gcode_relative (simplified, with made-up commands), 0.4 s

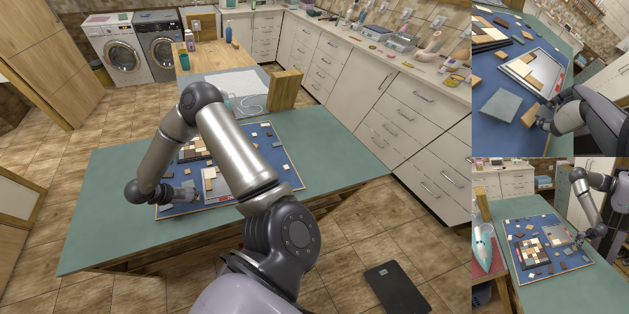R 377 -190 55, 13 -16 -98, -77 -64 0, 12, tips 13 22 104, 13 56 105, 6 37 55, -8 35 50. Base. Head -57 52. Camera 92 -64 634, 34 -51 -79, -84 -55 0

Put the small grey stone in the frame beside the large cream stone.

G91 G1 X-22.0 Y-81.0 Z-0.5 A0.2 B0.0 C4.0 S0.0
M100 (thumb) 0.7 3.5 -0.1
M100 (index) 0.6 -3.3 -0.3
M100 (middle) 0.0 1.0 -0.7
M100 (ring) 0.0 0.9 -1.0
